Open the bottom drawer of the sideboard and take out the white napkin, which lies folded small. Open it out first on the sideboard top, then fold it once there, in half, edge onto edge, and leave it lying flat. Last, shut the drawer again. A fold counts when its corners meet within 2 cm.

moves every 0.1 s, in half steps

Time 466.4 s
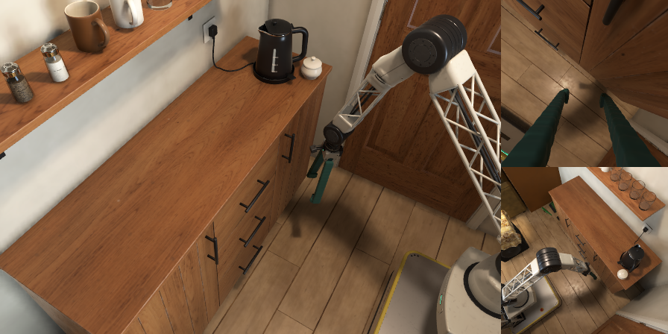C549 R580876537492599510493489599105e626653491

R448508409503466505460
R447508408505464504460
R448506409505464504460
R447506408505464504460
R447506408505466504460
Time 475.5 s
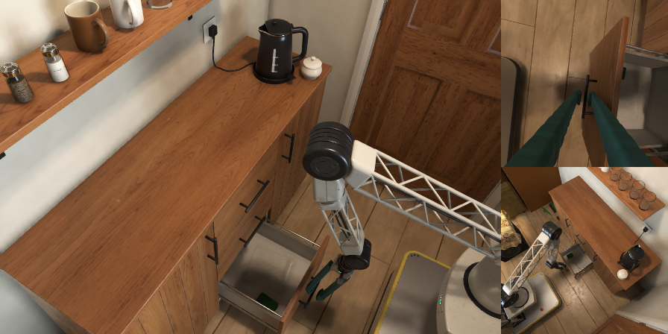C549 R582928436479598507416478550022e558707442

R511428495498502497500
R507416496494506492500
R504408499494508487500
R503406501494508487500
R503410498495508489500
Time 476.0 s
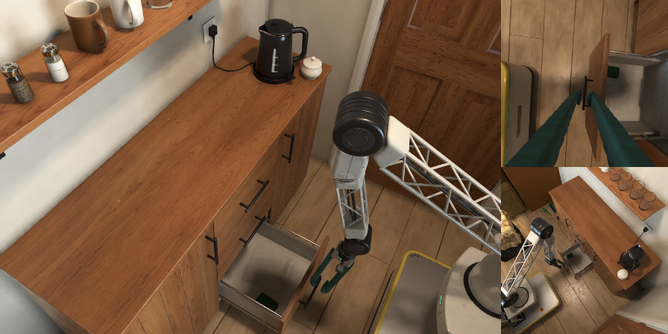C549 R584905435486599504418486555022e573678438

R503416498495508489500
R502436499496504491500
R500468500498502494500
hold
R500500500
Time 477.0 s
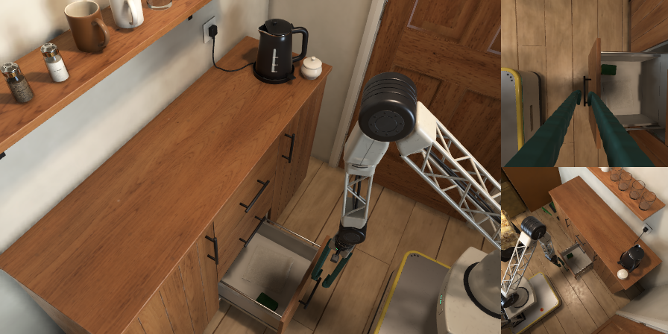C549 R583894436491600502423492563022e585661435

R473496521499530506540
R470496523499534506540
R467496522497536507534
R467496522497538507500
R468496524497538507500
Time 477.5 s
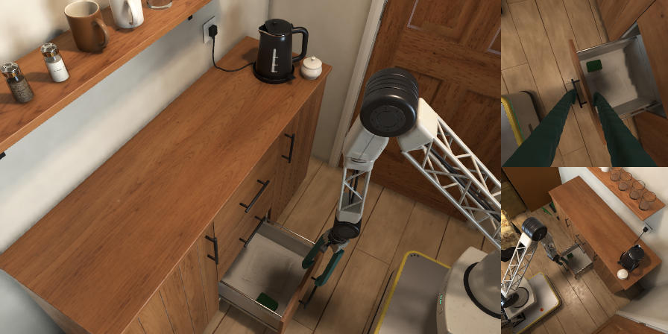C549 R574893442487599503448490585063e586660438

R468498524496536508500
R468496524496536508500
R468496524496538508500
R466496525496538508500
R466496525496536508500
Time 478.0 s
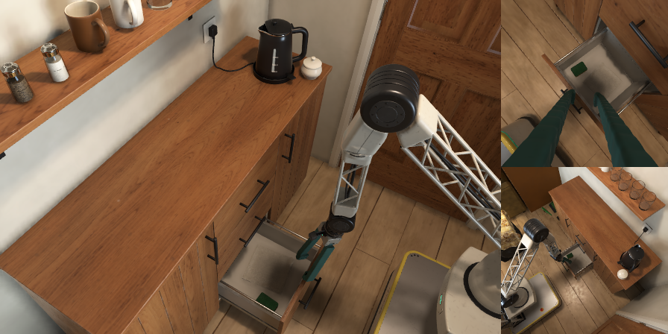C549 R565893448482598504480492598066e587660443

R468496524496536508500
R468496524496536508500
R467496522496536508500
R467496522496536508500
R468496524494538509500
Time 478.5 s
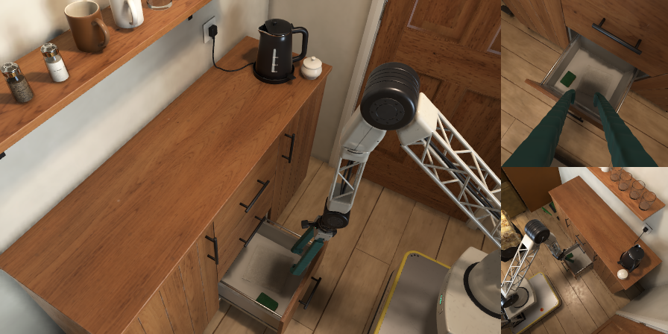C549 R558892454478597506510496599066e588660445

R466496525494538509500
R466496525494536509500
R468498524494534509500
R471498522494532509500
R475498517495526506500
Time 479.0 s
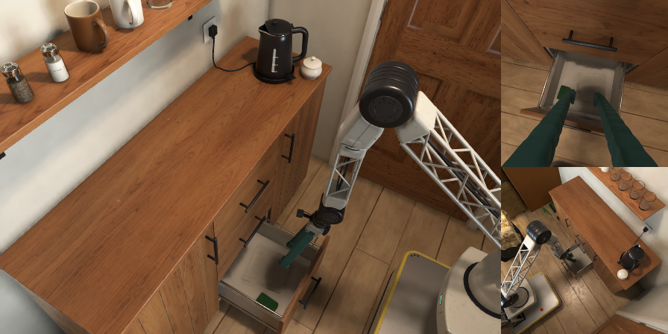C549 R548891461473596508544505590066e588661448

R482496512496518505500
R492498506499510503500
hold
R500500500
hold
hold
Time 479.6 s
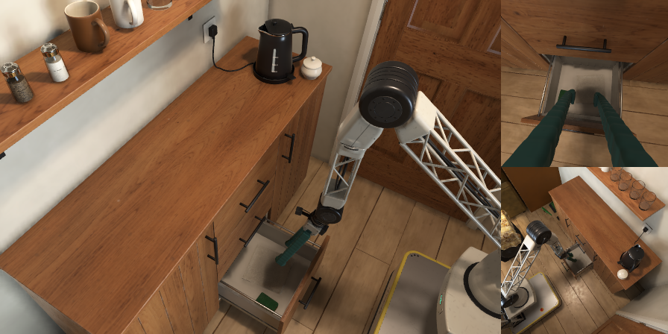C549 R547890462472596509550506586066e588662448

R496514501500498500500
R490530500500496500500
R481554501501494502500
R474568501503492501500
R467584501503492501500
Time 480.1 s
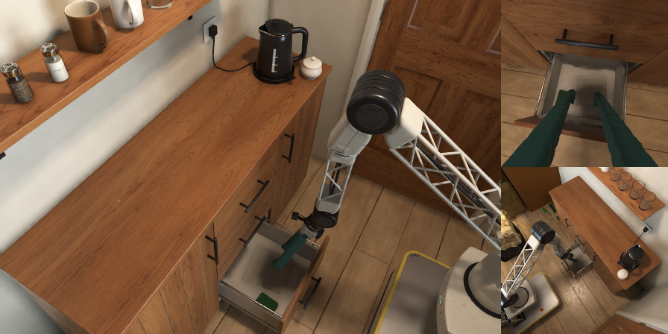C549 R543901462472596508546506588066e581672450

R467588501504492502500
R466590504502492503500
R467588505502494503500
R472586505503496501500
R473582506
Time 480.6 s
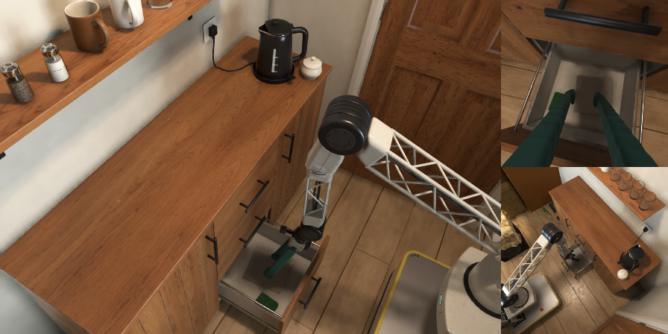C549 R534925463472596509541504591066e567695453

R475578510
R478576510502500503500
R478574510504500502500
R480570509
R483558507
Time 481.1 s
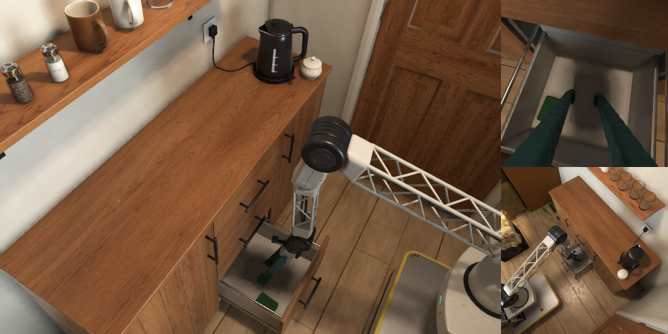C549 R528945466472595510540502591066e559716455

R489540505501502502500
R494518502
R498504501
hold
hold
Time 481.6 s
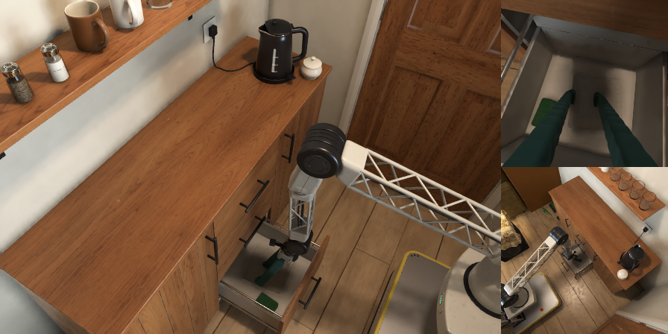C549 R526950466471595511541502591066e557721455

hold
R500502500
R500504500
R500506500
R500506500
R500506500
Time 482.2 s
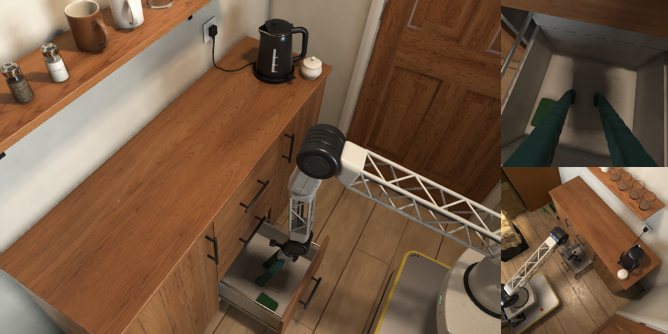C549 R526952466471595511541502591066e557722455

R500506500
R500506500
R500506500
R500506500
R500506500
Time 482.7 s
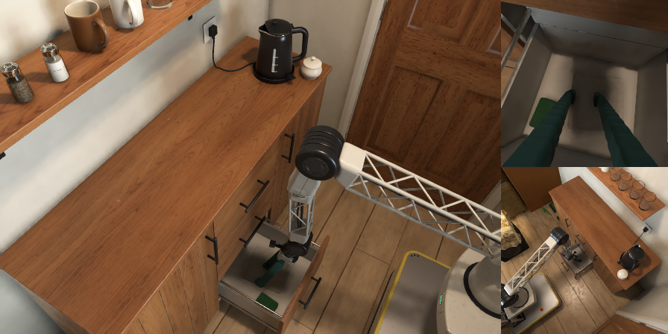C549 R526953466471595511541502591066e556724455

R500500500
hold
hold
hold
hold
hold
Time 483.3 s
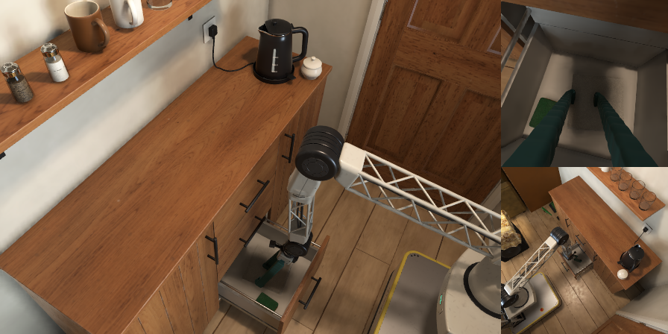C549 R526953466471595511541502591066e556724455

R500500500500500500490
R500500500500500500490
R499502498500500500490
hold
hold
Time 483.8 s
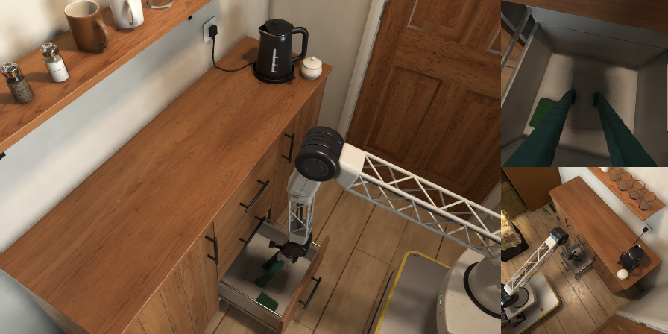C549 R526953466472595511541501591057e556724454

R500502500498500501490
R500502500498500501490
R500502500498500501490
R498502501500500500490
R500502500500500500490
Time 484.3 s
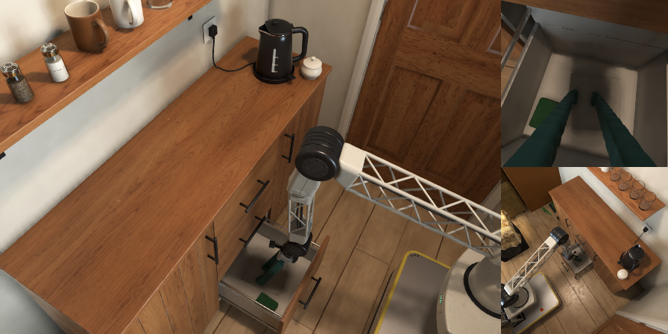C549 R526953466472595511541501591046e556724455

R500502500498500501490
R500502500498500501490
R500504500498500501490
R499504498500500500490
R500502500500500500490
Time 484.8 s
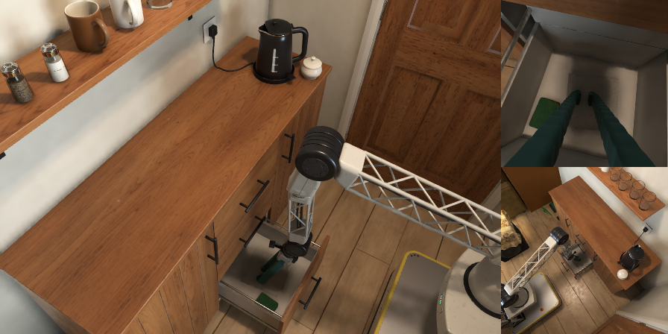C549 R526953466472595511541501591025e556724455

R500502500498500501490
R500502500498500501490
R500502500498500501491
R497504499500500500494
R500502500
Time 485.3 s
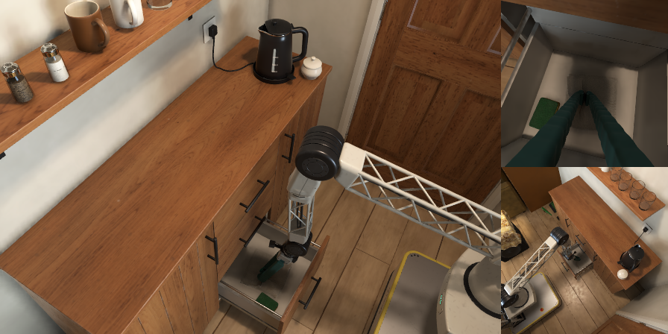C549 R526953466472595511541502591004e556724455

R500502500500500500495
hold
hold
hold
hold
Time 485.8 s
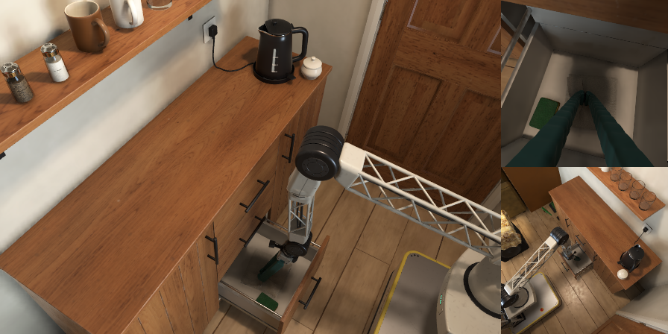C549 R526953466472595511541502591000e556724455

hold
R500504500
hold
R500502500
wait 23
R498496501503502501540
R500490500504504499540
R500486500503504501540
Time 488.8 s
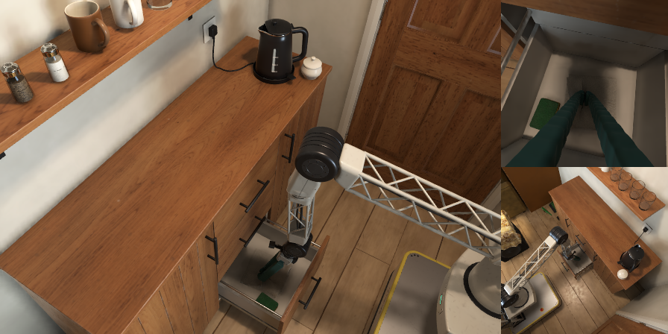C549 R526952466472595513542500591000e556723453

R500484500501502502540
R497488495500500500540
R491492487500500500540
R486498483500500500540
R486502483500500500538
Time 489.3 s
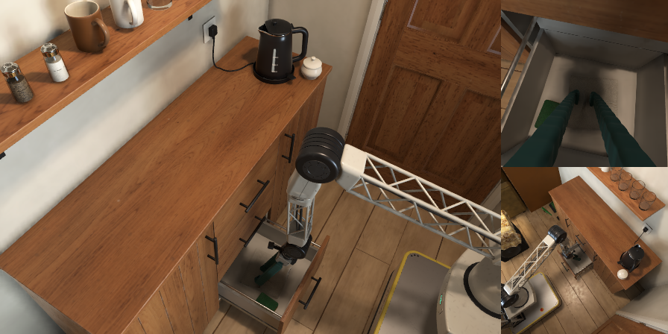C549 R524950464472595513543500590041e556721450

R488506482
R490506485
R494504492
hold
R500500500500500500500
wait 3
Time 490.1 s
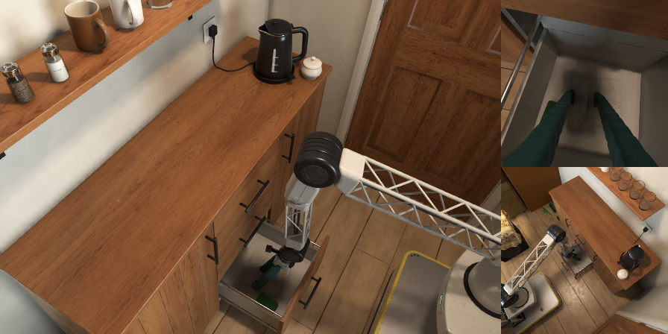C549 R523951461472595513543500590065e554722447

R500504500
R500506500
R500508500
R498506501
R498506501
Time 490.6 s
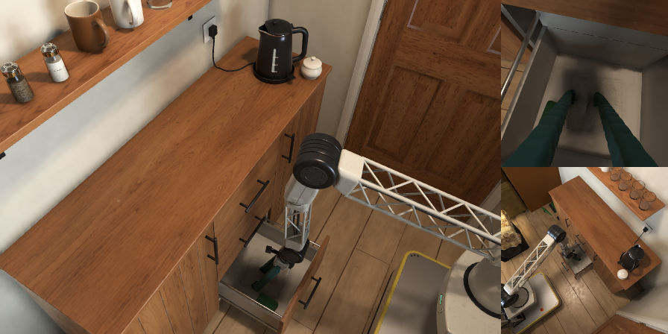C549 R523953461472595513543500590065e554724447

R500506500
R500506500
R500506500
R500500500
hold
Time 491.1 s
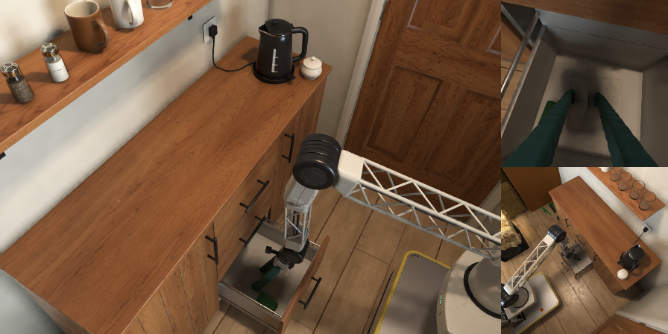C549 R523953461472595513543500590065e554724447

hold
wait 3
R500500500500500500490
R500502500500500500490
R500502500500500500490
R500502500500500500490
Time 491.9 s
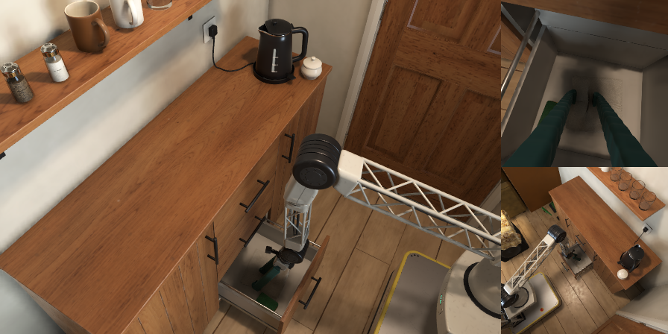C549 R523953461472595513543500590056e554724447

R497504499500500500490
R499504498500500500490
R500504500500500500490
R500504500500500500490
R500504500498500501490
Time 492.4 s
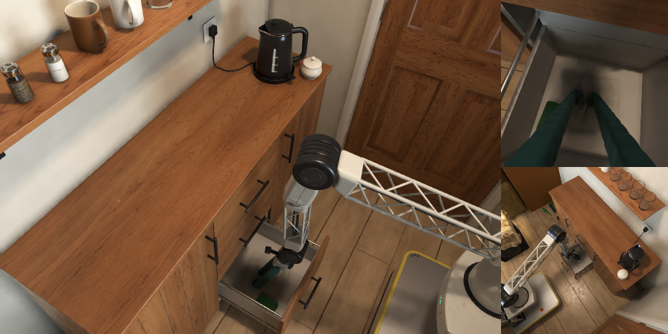C549 R522953461472595514543500590034e553724446

R502504499498500501490
R503504501500500500490
R500504500500500500490
R500504500500500500490
R500504500498500501491
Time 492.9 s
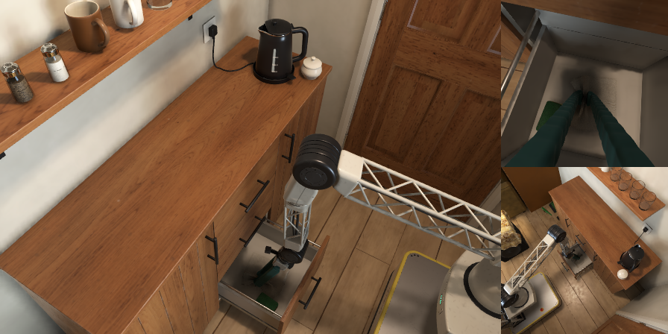C549 R522953461472595513542500591011e554724447

R502504499498500501494
R502504499
hold
hold
R500488500
R502466499
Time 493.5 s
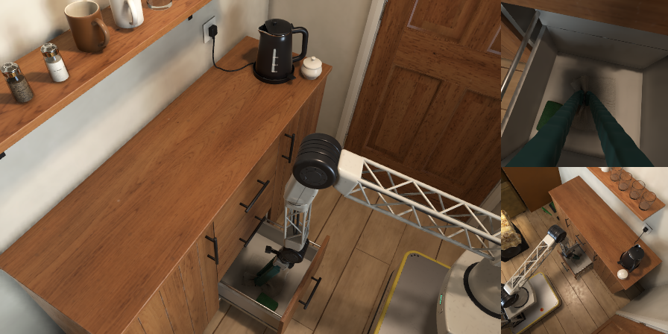C549 R522953461472595513542500591004e554724447

R503442498500500500495
R508428494
R518414488
R529406483497500499500
R537400480496498501500
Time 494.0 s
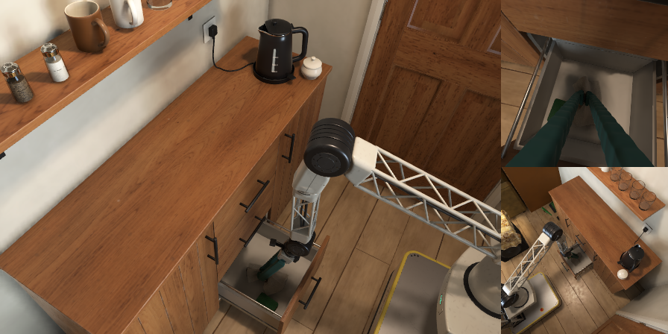C549 R526933459471595513542501591003e560704444

R540398477494498499500
R538396481494504499500
R534396486494510499500
R529394493492514498500
R525392498492518498500
